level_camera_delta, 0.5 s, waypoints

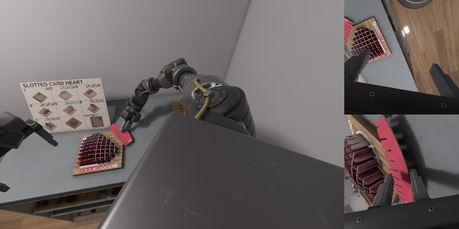R -282 691 485, -50 69 -53, 47 73 49, 30. L -344 336 140, 0 100 0, -41 0 -91, 110. Base. Head -66 49. Camera 730, 0 75 66, 100 0 0

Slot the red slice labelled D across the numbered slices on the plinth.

R495472495500500500500 L500500500 B500500500
